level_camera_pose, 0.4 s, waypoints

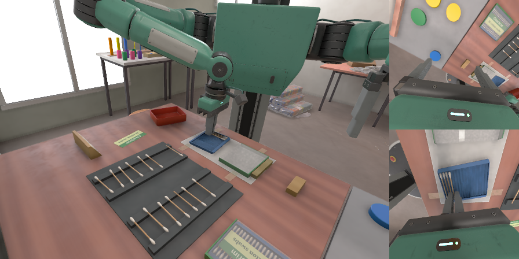R 69 330 590, -4 100 3, -60 0 -80, 4. L 310 139 257, 0 100 0, -94 0 35, 110. Camera 351, 3 49 87, 100 -6 0
R517582398496600503440500420004 L578535314500600500406500535110

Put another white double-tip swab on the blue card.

R517582398496600503440500420010
